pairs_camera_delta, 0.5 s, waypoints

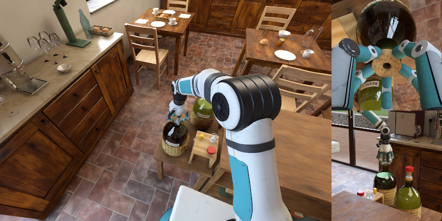R 68 49 880, 0 63 77, 1 -77 63, 37, tips 0 -26 144, 25 -8 144, 15 22 144, -16 21 145, -25 -8 144. Camera 1041, 0 -64 -77

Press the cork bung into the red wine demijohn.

position x=+0 y=+2 z=+3 rotation rx=-0.5 ry=-0.1 rz=-0.1 grip=+2 thumb thumb_x=+0 thumb_y=-1 thumb_z=+0 index index_x=+0 index_y=+0 index_z=+0 middle middle_x=+0 middle_y=+1 middle_z=+0 ring ring_x=+0 ring_y=+1 ring_z=+0 little little_x=-1 little_y=-1 little_z=+0
